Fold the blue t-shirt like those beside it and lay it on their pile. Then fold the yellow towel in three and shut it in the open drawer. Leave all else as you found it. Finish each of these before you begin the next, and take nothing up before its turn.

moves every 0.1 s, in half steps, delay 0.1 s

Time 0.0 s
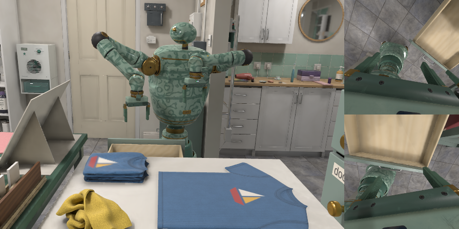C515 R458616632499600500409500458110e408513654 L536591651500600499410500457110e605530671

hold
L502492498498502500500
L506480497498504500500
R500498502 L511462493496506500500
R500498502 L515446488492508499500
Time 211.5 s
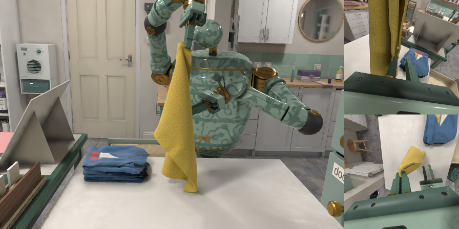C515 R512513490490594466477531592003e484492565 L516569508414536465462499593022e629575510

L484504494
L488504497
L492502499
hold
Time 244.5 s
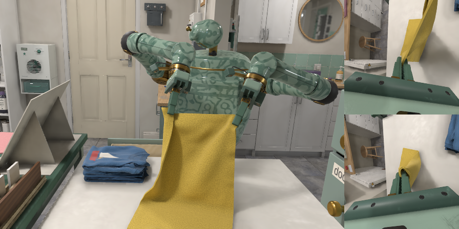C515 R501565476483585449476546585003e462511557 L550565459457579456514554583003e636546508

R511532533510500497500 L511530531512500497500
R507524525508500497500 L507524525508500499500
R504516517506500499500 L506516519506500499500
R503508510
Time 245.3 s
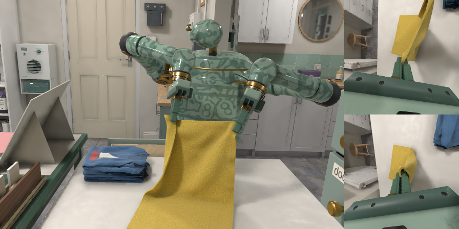C515 R503572483486589456477540589003e460512557 L552572466459583463515547587003e640548509

hold
hold
L500500502502500500500
hold
hold
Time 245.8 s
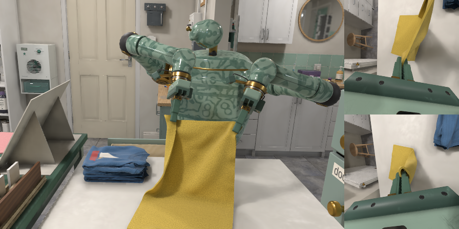C515 R503572483486589456477540589003e460512557 L552572466458583463515546587003e640548509

hold
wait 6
R501504508502500500500 L503504506502500500500
R505512515504500498500 L505510513504500498500
R508520521508500499500 L508520523506500499500
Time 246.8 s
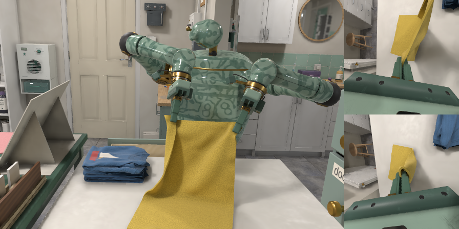C515 R503573484486589457477540589003e460512557 L552573467458583464515546588003e640548509

R511528527510498499500 L511526529510500499500
R513534533512498497500 L515534534512500497500
R514536536512498497500 L516538538514500497500
R514540540512498497500 L516538540514500497500
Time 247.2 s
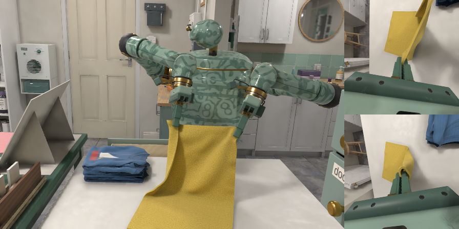C515 R506579489488592463477534591003e460514557 L554579473460586470516539591003e643549510

R516540540514498497500 L518538540514500497500
R514540540515498495500 L516538540514502497500
R514540540515496495500 L516540540514500497500
R514540538512496497500 L516540540512500497500
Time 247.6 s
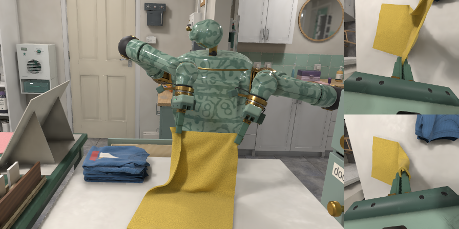C515 R509589498491596473476524594003e459517556 L558588482461590480517529594003e648553513

R516540538512496497500 L516538540512500497500
R518538538512494499500 L516538540512500497500
R516540540512490499500 L516538540512500497500
R516540538510490497500 L516540540512500497500
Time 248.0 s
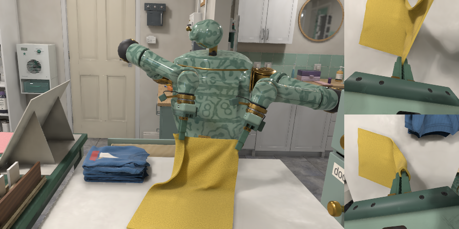C515 R513596505493598480472518594003e459519555 L561596489462592486517522596003e650555515

R516538538510490497500 L516538540510500497500
R516538538512490499500 L516538540510500497500
R516540540512490499500 L516538540510502499500
R518540540510490497500 L516538538510502499500
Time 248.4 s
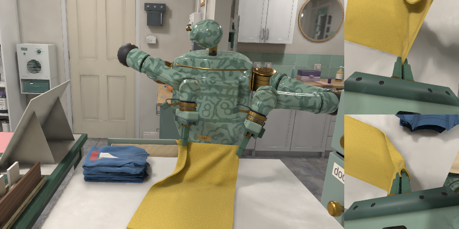C515 R516604513496599487466511593003e459523553 L564604497464593493517514598003e653557518

R518538538510488497500 L516538540510500497500
R516540538510488499500 L516538540512500497500
R514540538510488499500 L516538540512500499500
R514540538510488497500 L516538538508500499500
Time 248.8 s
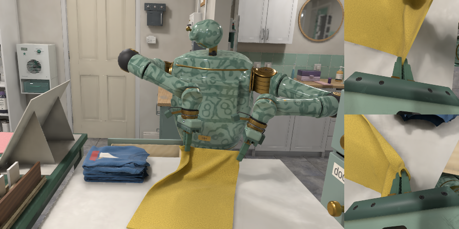C515 R520613521498600494458505591003e460528551 L567613505465594500518506598003e656560521

R514540538508488497500 L514536538506500499500
R514540538506488499500 L514536538506500499500
R514540536506488499500 L512536537508500499500
R514540536506486499500 L512536537508500499500
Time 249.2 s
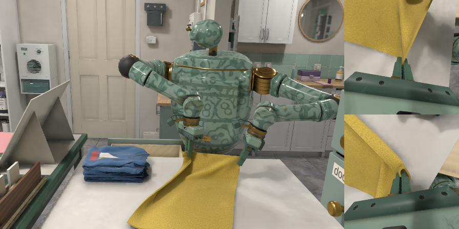C515 R523621529500600499451501587003e460534549 L570621513466594505518501598003e659563524

R512540535506486499500 L512536537506500499500
R513536533506488499500 L512532535506500499500
R511530529506490497500 L511526529506500499500
R508522523504490498500 L508520521
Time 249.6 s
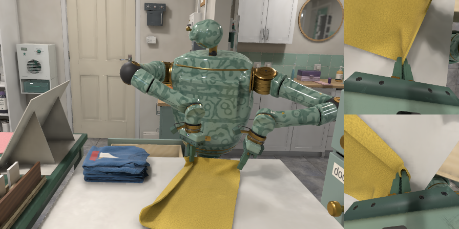C515 R526630536501600503443498582003e462540547 L572628520467594509517496598003e661566526

R505516515 L506516517502500498500
R503508508502496500500 L503506508502500500500
hold
hold
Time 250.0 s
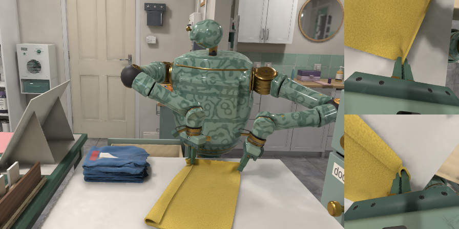C515 R527633539501600505440497580003e463544547 L573631523467594511518495598003e662567527

L500500502
R500500502
hold
R500500502500500500500
R500500500500498500500
R500500500500492500500
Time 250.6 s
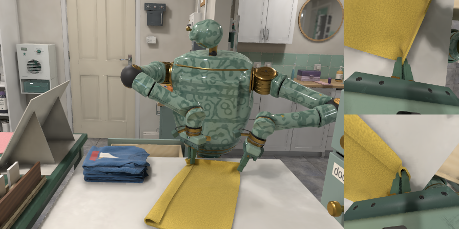C515 R527633539502600505440497580003e463544547 L573631523467594511518495598003e662567527

R500498500498486500510
R498498502498480500504
R498498500498472500500
R500500500500466500500
